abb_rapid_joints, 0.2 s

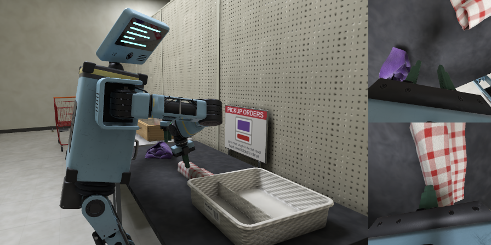R joints 96 13 -111 110 62 -74 15, 378 -12 886, 24 0 -97, 97 -1 24, 0. L joints 94 63 -94 119 -98 82 11, 387 293 961, 0 -1 -100, -72 -69 1, 42. Torso joints 498. Base. Camera -167 -1201 1319, 40 90 -16, 91 -41 -1
T_ROB_R: MoveAbsJ [96.1,13.2,-111.1,109.6,61.7,-74.1,15.1], vmax, fine, tool0;
T_ROB_R: g_MoveTo 0.0;
T_ROB_L: MoveAbsJ [94.5,62.6,-93.7,119.2,-98.0,82.3,11.0], vmax, fine, tool0;
T_ROB_L: g_MoveTo 42.2;
Set_torso [498.1];
Set_base [0.0,0.0,0.0];

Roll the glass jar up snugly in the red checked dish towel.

T_ROB_R: MoveAbsJ [94.9,12.7,-111.8,112.5,59.5,-75.7,19.2], vmax, fine, tool0;
Set_base [0.0,0.1,0.0];
